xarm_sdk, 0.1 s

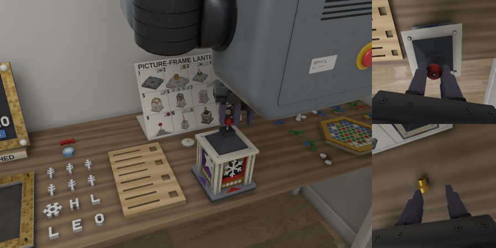R 435 -206 67, 0 0 -100, -11 -99 0, 44. L 242 -14 243, 0 0 -100, -31 -95 0, 28. Base. Camera -429 420 749, 76 -34 -55, -40 -92 2
right.set_servo_cartesian([434.5, -206.1, 66.9, -180.0, 0.0, -6.6])
right.set_gripper_position(401)
left.set_servo_cartesian([241.7, -14.1, 242.5, -179.9, 0.1, -18.3])
left.set_gripper_position(256)
base.move(0.0, 0.0, 0.0)

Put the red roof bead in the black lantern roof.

right.set_servo_cartesian([434.6, -206.0, 66.9, -180.0, 0.0, -6.6])
left.set_servo_cartesian([241.7, -14.1, 237.5, -179.9, 0.1, -18.2])
left.set_gripper_position(180)
